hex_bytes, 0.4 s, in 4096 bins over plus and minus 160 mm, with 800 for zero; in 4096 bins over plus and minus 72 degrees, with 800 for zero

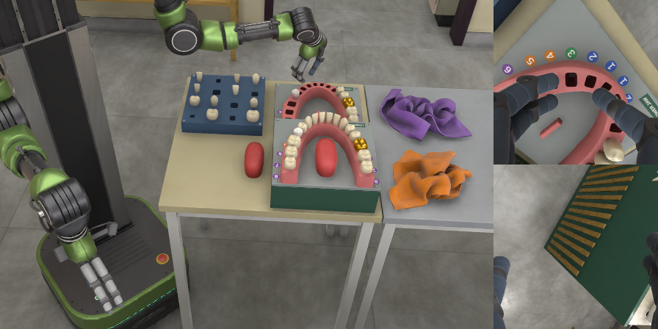R -290 990 610, 33 85 -41, 53 -53 -67, 126, tips 0 -75 146, 12 74 147, -12 74 147. L 202 1055 1460, -9 99 9, 77 1 64, 32, tips 0 25 145, 12 -24 147, -12 -24 147. Base. Camera 1153, 1 71 70, 100 -1 0

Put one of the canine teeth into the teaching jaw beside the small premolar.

800800800800800800000800800800800800800800800800CF554196782675C549BDE800800800800800800800800800800800800
